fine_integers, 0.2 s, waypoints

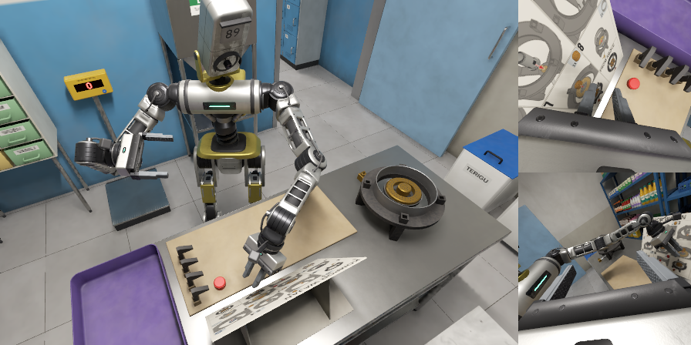R 410 -117 402, -6 99 -10, 96 3 -28, 110. L 652 122 153, 33 -38 -86, -74 -67 1, 30. Base. Camera 1013 149 946, -70 -1 -71, 0 100 -1
41020,-11659,40218,-13742,-10906,-9165,11000,65185,12159,15329,25964,-11524,6958,2965,0,0,0

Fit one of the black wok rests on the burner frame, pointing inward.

41013,-11963,40214,-13736,-10899,-9176,11000,65166,11859,15351,26038,-11470,6903,2965,1,-7,-1791
